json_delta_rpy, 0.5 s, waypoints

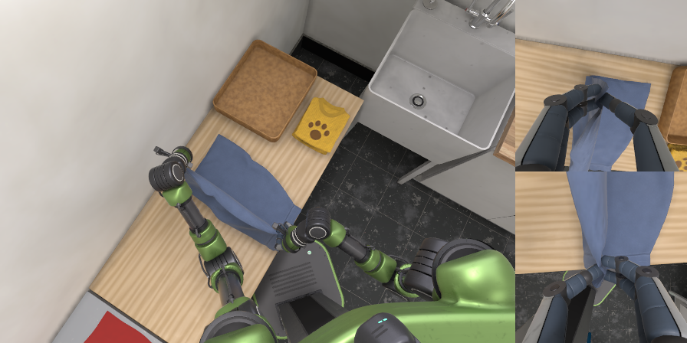R 272 47 166, 24 23 -94, 68 -73 0, 0, tips 0 -5 142, 12 8 144, -12 8 144. L 600 313 259, 19 17 -97, 71 -70 1, 0, tips 0 5 142, 12 -8 145, -12 -8 145. Base. Camera 239 137 1373, 23 -6 -97, -29 -96 0

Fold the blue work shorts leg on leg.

{"right": {"position": {"x": 32.9, "y": -35.4, "z": -17.9}, "rotation": {"roll": -0.6, "pitch": 0.2, "yaw": 0.2}, "thumb": {"thumb_x": 0.0, "thumb_y": 19.7, "thumb_z": -11.9}, "index": {"index_x": 0.0, "index_y": -18.4, "index_z": -9.0}, "middle": {"middle_x": 0.0, "middle_y": -15.6, "middle_z": -7.5}}, "left": {"position": {"x": 53.8, "y": -57.0, "z": -29.8}, "rotation": {"roll": -0.6, "pitch": -0.1, "yaw": 0.9}, "thumb": {"thumb_x": 0.0, "thumb_y": -7.0, "thumb_z": -3.2}, "index": {"index_x": 0.0, "index_y": 6.9, "index_z": -3.0}, "middle": {"middle_x": 0.0, "middle_y": 7.0, "middle_z": -3.0}}}
